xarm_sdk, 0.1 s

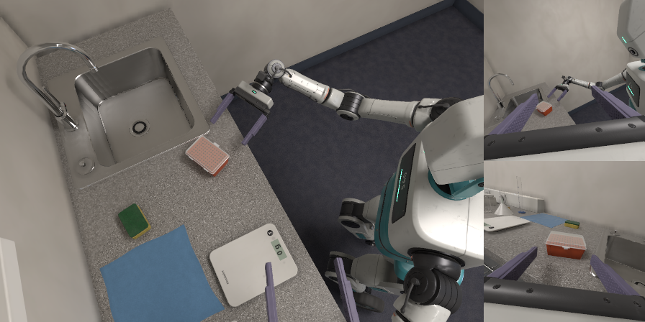R 677 -81 59, 34 90 -27, 94 -35 0, 128. L 345 308 329, 40 -91 -12, -92 -39 -8, 128. Camera 392 410 1003, 20 -38 -90, -94 -33 -7
right.set_servo_cartesian([677.4, -81.4, 58.6, 179.6, -74.1, 69.9])
right.set_gripper_position(850)
left.set_servo_cartesian([344.7, 308.4, 328.8, -146.5, -81.6, -100.1])
left.set_gripper_position(850)

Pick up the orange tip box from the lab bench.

right.set_servo_cartesian([679.2, -77.2, 56.1, 179.5, -74.1, 69.9])
